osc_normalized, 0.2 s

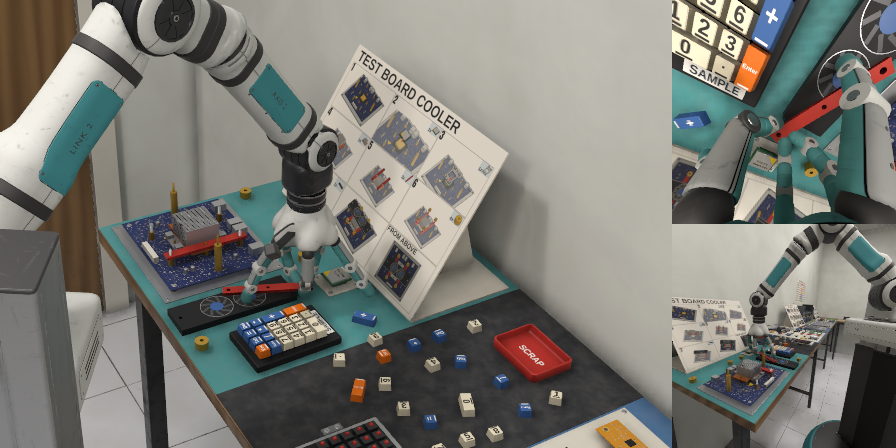R 466 -352 21, -1 1 -100, 99 16 -1, 11, tips 0 -15 146, 90 -29 145, 8 11 145, -7 11 145, -100 -32 140. Base. Camera -953 -409 1085, 83 1 -56, 3 -100 4

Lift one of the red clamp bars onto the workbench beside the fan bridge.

[0.000, 0.000, 0.000, 0.000, 0.000, 0.000, 1.00, 0.000, -0.099, 0.075, 0.000, 0.000, 0.000, 0.016, 0.089, 0.049, -0.016, 0.083, 0.052, 0.000, 0.000, 0.000, 0.000, 0.000, 0.000]
